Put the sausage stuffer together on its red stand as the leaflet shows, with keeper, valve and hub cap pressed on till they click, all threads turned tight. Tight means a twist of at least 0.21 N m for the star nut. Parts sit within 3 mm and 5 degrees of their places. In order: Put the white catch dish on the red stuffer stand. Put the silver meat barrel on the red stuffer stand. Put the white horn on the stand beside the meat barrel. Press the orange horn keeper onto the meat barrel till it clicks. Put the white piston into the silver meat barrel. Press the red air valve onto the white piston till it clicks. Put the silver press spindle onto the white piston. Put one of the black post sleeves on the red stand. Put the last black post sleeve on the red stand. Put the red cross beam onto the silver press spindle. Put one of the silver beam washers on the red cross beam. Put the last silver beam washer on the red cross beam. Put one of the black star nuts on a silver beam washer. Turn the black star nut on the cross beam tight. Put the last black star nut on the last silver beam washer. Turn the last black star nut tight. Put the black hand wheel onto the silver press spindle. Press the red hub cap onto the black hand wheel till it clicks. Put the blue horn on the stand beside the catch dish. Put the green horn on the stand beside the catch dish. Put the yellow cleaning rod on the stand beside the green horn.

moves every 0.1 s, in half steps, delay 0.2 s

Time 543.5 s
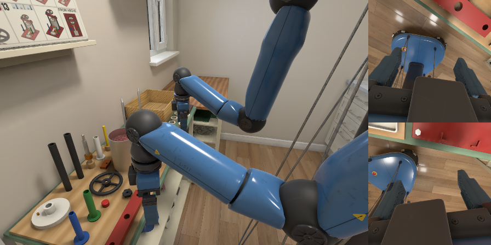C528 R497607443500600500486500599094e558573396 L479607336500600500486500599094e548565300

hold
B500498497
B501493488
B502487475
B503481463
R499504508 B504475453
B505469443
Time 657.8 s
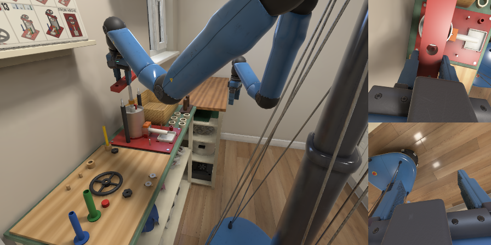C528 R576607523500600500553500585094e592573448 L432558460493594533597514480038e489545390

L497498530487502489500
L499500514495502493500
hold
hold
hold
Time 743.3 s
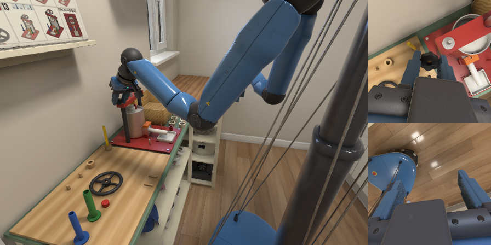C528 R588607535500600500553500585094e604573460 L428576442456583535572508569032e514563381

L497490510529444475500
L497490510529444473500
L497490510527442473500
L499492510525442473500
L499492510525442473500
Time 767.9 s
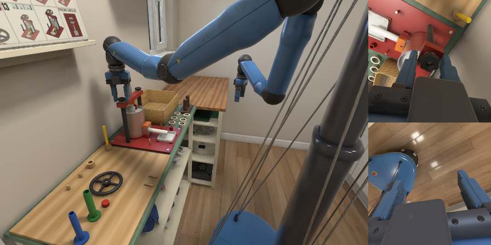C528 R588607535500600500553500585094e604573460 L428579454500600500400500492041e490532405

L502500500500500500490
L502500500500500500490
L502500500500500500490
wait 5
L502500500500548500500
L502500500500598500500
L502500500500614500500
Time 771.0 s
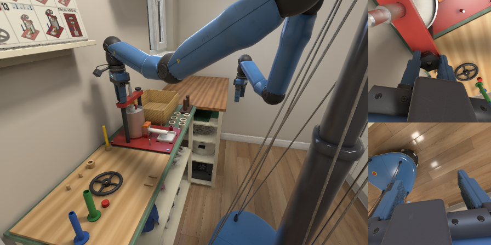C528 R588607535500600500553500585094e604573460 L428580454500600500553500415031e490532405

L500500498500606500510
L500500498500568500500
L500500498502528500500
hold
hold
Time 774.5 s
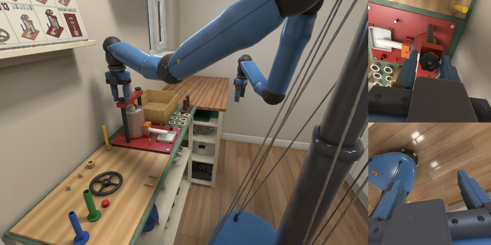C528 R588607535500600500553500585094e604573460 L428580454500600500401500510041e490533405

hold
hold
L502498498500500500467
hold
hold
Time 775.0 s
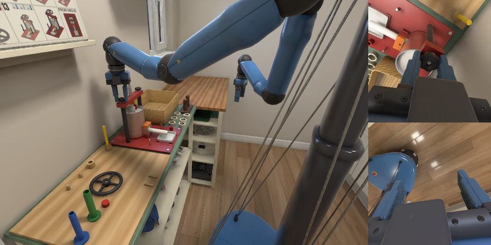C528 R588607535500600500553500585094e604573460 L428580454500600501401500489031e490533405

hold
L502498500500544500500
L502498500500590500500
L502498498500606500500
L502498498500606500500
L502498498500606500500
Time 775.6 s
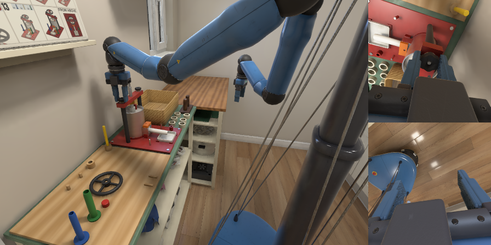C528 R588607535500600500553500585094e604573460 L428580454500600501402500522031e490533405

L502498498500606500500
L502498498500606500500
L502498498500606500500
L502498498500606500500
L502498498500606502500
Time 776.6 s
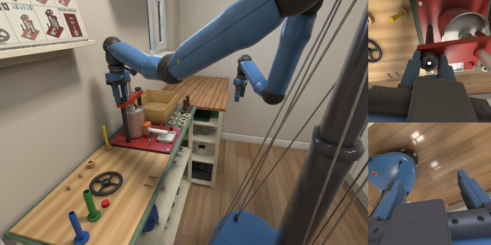C528 R588607535500600500553500585094e604573460 L428580454500600500561500579031e490533405

L502500498500602500500
L502498498500582500500
L502498498500560500500
L502498498500550500500
L502498498500548500500
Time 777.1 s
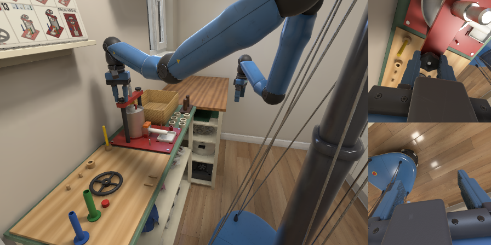C528 R588607535500600500553500585094e604573460 L428580454500600500600500498031e490532405

L502498498500548500500
L502498498500548500500
L502498498500550500500
L502498498500550500500
L502498498500548500500
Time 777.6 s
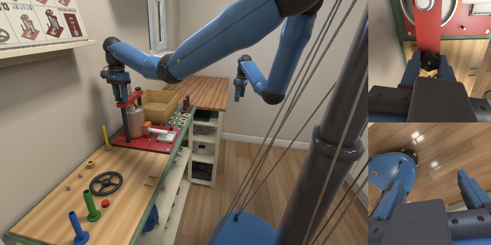C528 R588607535500600500553500585094e604573460 L428580454500600500586500449031e490532405

L502498498500546500500
L502498498500536500500
L502498498500524500500
L502498498500496500500
hold
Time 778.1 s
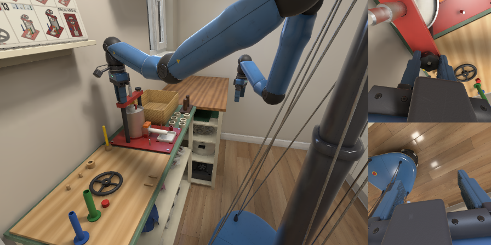C528 R588607535500600500553500585094e604573460 L428580454500600500562500422031e490532405

L502498498500494500500
hold
hold
L502498498500512500500
L502498498500528500500
L502498500500538500500
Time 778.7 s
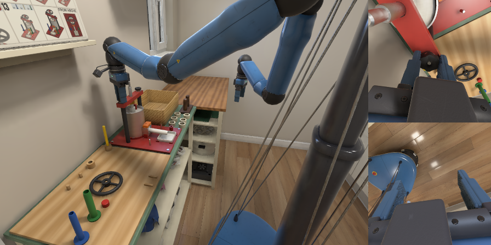C528 R588607535500600500553500585094e604573460 L428580454500600500562500422031e490532405

L502498500500536500500
L502498498500524500500
L502498498500512500500
L500498500500498500500
hold
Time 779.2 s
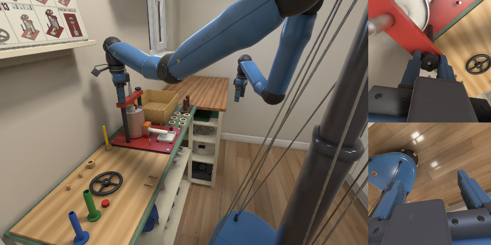C528 R588607535500600500553500585094e604573460 L428580454500600500541500409031e490532405

hold
hold
hold
L500498500500498500515
hold
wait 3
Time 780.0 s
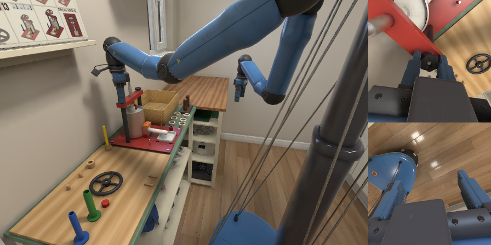C528 R588607535500600500553500585094e604573460 L428580454500600500541500409031e490532405

hold
L502498498
L502482498
L500466498502500502495
L495464491509498511500
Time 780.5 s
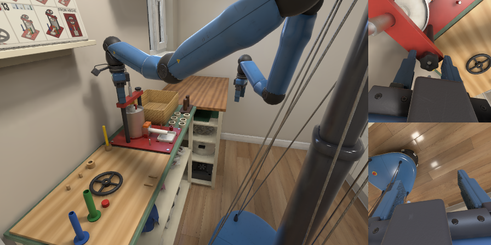C528 R588607535500600500553500585094e604573460 L428579454500600500541500409046e490532405

L494476479516498520500
L491490453521496526500
L488502426525494533500
L490522404519494532500
L492540390511492527500
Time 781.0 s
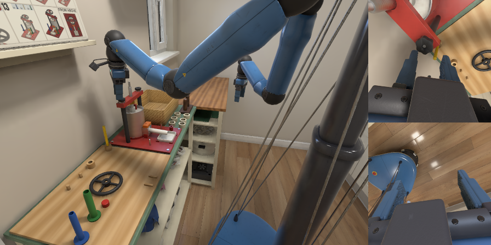C528 R588607535500600500553500585094e604573460 L426573447483598513542519411041e495543398

L494556389502490514500
L498566391494490503500
L499574395487492491500
L503580396486492482500
L507582400484494476500
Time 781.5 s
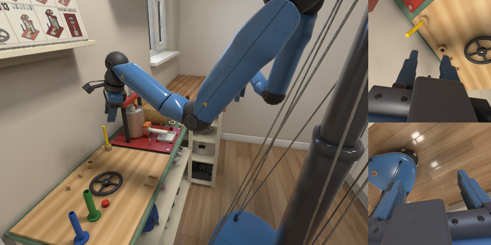C528 R588607534500600500553500585094e604573460 L425586418468593515545529416041e509561378

L508584404487496472500
L507582412489496475500
L508578422492496477500
L507568438494498483500
L503558452495500487500
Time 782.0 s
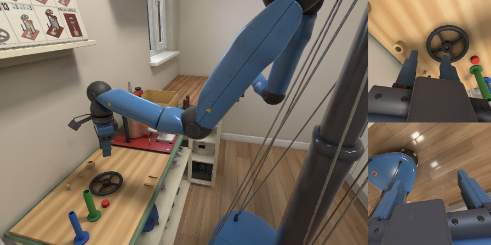C528 R588607535500600500553500585094e604573460 L426609392490599503553508416041e509563370

L504546466497500492500
L502534478499500494500
L501518488
L500504498
hold
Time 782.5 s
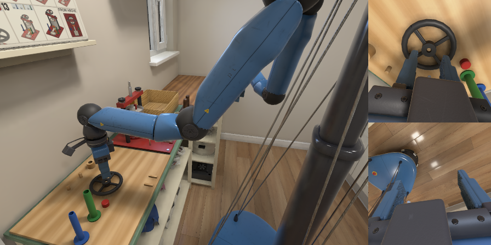C528 R588607535500600500553500585094e604573460 L427623382500600500554500416041e506562366

hold
L498512500
L496528500
L496536500
L498536500
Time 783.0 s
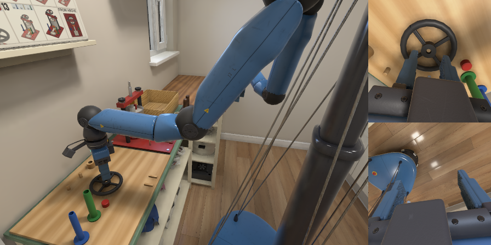C528 R588607535500600500553500585094e604573460 L427625382500600500554500416041e506562366

L500530500
L500522500
L500512500
L500504500500500500460
hold
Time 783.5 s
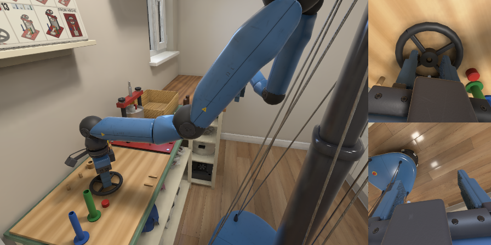C528 R588607535500600500553500585094e604573460 L427633382500600500554500416041e504561367

hold
hold
hold
hold
L502496500
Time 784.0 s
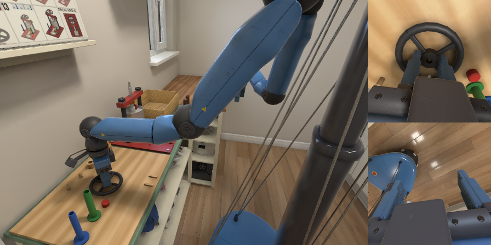C528 R588607535500600500553500585094e604573460 L426633382500600500554500416031e504560367

L502478502
L499454506502500504500
L502432518503500508500
L506418535502500514500
L510410555504500521500
L510406572507500525500
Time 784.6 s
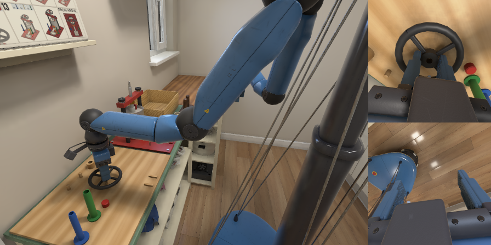C528 R588607535500600500553500585094e604573460 L426624384496600501554503416031e507562367

L511408582511500529500
L511412588515502530500
L510414594517502530500
L512416596519502530500
L514420598521502526500
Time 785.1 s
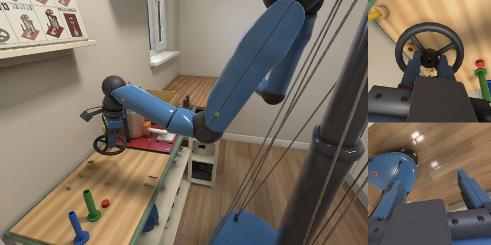C528 R588607535500600500553500585094e604573460 L430600403472596509550523417031e517567370

L513422602522502520500
L511422604521504512500
L511426604518504504500
L511432604513504495500
L513436604505504487500
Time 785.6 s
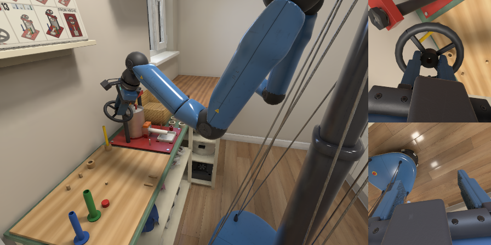C528 R588607535500600500553500585094e604573460 L433578431453584527541548422031e520566377

L511438604497504475500
L507444599487504468500
L501454589479502468500
L498462574473500467500
L494470558475500471500
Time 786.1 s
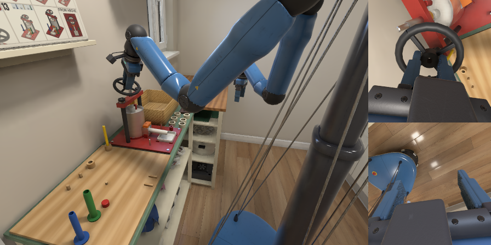C528 R588607535500600500553500585094e604573460 L436561459469590529546541421031e505551397

L492482539478500476500
L489490527480500480500
L488494517484500484500
L491498509487500487500
L496502502493500493500
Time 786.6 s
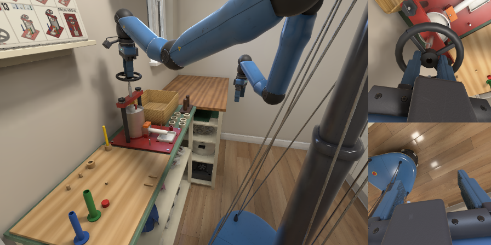C528 R588607535500600500553500585094e604573460 L434555474494600506553509416031e491520416

hold
L500500498
hold
hold
hold
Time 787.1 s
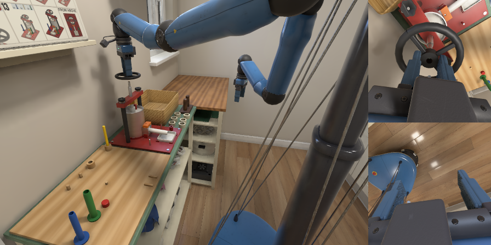C528 R588607535500600500553500585094e604573460 L433555475500600500553500415031e489509419

L500502500
L502506500
L502510500
L502510500
L502510500
L502510500
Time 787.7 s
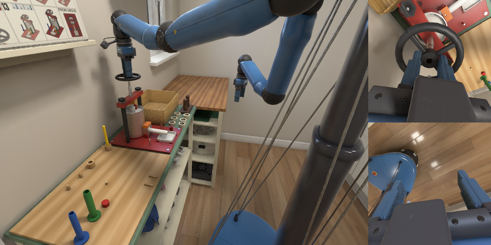C528 R588607535500600500553500585094e604573460 L433557475500600500553500415031e489510419

L500510498
L500510498
L500508500
L500508500
L500508500
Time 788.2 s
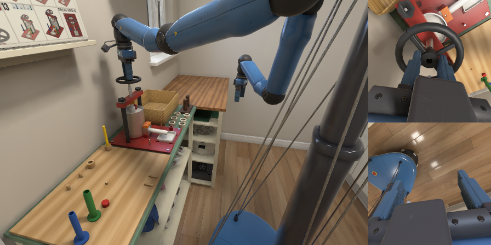C528 R588607535500600500553500585094e604573460 L433560475500600500553500415031e489511419

L502510500
L502510500
L500510500
L500510498
L500510498
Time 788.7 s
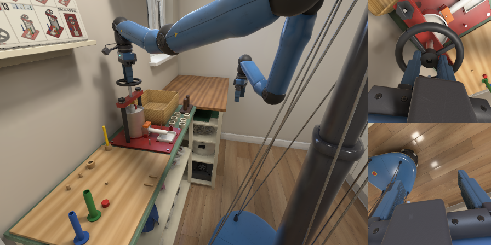C528 R588607535500600500553500585094e604573460 L433563475500600500553500415031e489512419

L500510500
L500510500
L500508500
hold
hold
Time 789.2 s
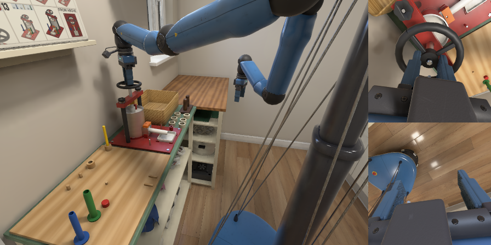C528 R588607535500600500553500585094e604573460 L433566475500600500553500415031e489512419

L502500500
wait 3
L500500498500500498510
L500500498500500498508
hold
hold
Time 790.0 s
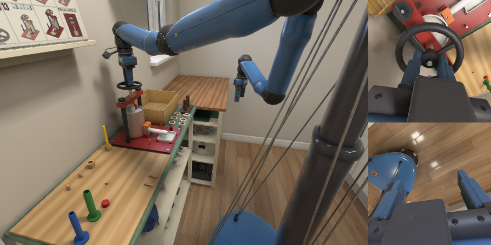C528 R588607535500600500553500585094e604573460 L433566475500600500553500415031e489512418

hold
hold
L500488500500500502500
L502470500502500502500
L504466496506498505500
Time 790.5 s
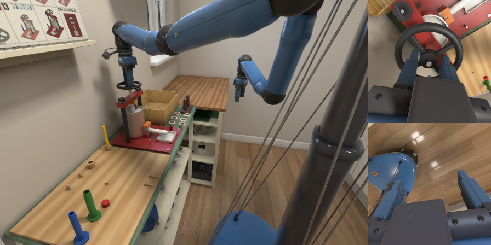C528 R588607535500600500553500585094e604573460 L433566475500600500553500415039e489512418

L508474485511496511500
L513482475515496514500
L514492463516496516500
L511502451520494520500
L512510441522492522500
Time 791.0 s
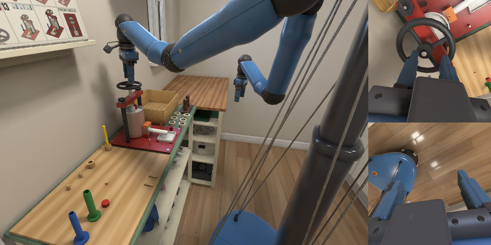C528 R588607535500600500553500585094e604573460 L435559472491599509555513417039e493525414

L510518427524490525500
L506530406525486531500
L504540390523482531500
L502546384515480526500
L498552383508480519500
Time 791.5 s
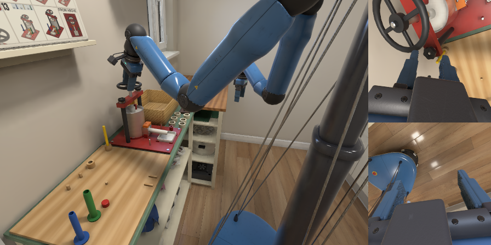C528 R588607535500600500553500585094e604573460 L437564451466590528556543429039e506553395

L494556385503480512500
L494560387496480504500
L494562387490480497500
L494564387489482491500
L494568387486484482500
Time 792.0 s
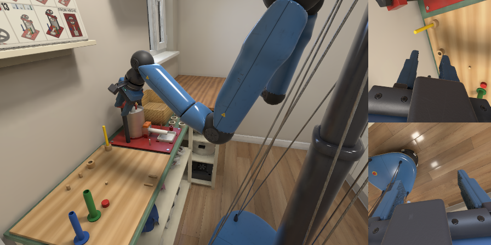C528 R588607535500600500553500585094e604573460 L437579419450584523562553442039e525569373

L496570389486484476500
L496570391487486472500
L496572391489488471500
L495572395491490469500
L498572401493490469500
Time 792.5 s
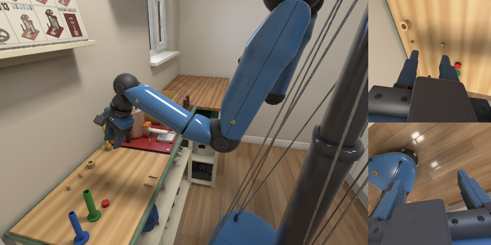C528 R588607535500600500553500585094e604573460 L435598389466594507578532447039e528570365

L497570411495492471500
L498564423497494475500
L498556439496496479500
L499546456498498484500
L501536470499498488500
